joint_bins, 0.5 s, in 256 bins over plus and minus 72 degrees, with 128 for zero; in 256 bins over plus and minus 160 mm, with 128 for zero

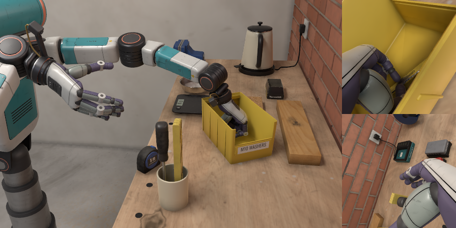R joints 70 63 -27 144 -130 99 -13, 480 -225 337, 83 53 -15, 42 -78 -46, 93, tips 15 -10 122, 21 103 119, 4 105 123, -13 105 119, -28 101 98. L joints 97 14 -107 44 -92 60 -142, 740 118 14, -21 -3 -98, -97 -7 21, 0, tips 18 -36 104, 19 -58 104, 7 -33 70, -8 -28 64, -17 -31 56. Torso joints 353. Camera 732 -883 616, -17 87 -46, 98 17 -3

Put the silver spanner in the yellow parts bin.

128 128 128 128 128 128 128 255 128 128 128 128 128 128 128 128 128 128 128 128 128 128 128 127 128 128 128 128 127 128 0 128 128 128 128 128 128 128 128 128 128 128 128 128 128 128 128
